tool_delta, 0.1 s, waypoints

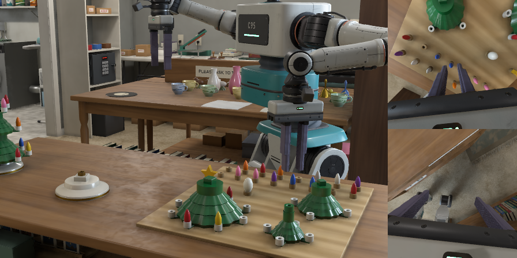R -114 171 1728, 0 100 0, -38 0 93, 128. L 248 374 1201, -1 100 0, -97 -1 -26, 28. Base. Camera 1203, 0 23 97, 100 0 0

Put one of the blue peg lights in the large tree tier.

R500500500 L500497502501500500500 B500500500
